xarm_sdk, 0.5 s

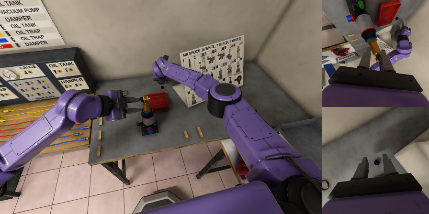R 756 -167 57, 47 -13 -87, -27 -96 0, 42. L 467 3 224, 34 -72 -61, 87 -1 50, 28. Base. Camera 123 -15 651, 59 -13 -80, -22 -98 0
right.set_servo_cartesian([756.2, -167.3, 56.6, -179.9, -29.6, -16.0])
right.set_gripper_position(382)
left.set_servo_cartesian([466.6, 2.9, 223.6, 140.6, 38.0, 62.2])
left.set_gripper_position(252)
base.move(0.0, 0.0, 0.0)

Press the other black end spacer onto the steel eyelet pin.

right.set_servo_cartesian([756.1, -168.0, 31.0, -179.9, -30.0, -16.5])
right.set_gripper_position(283)
left.set_servo_cartesian([466.3, 1.0, 223.4, 140.6, 38.0, 62.0])
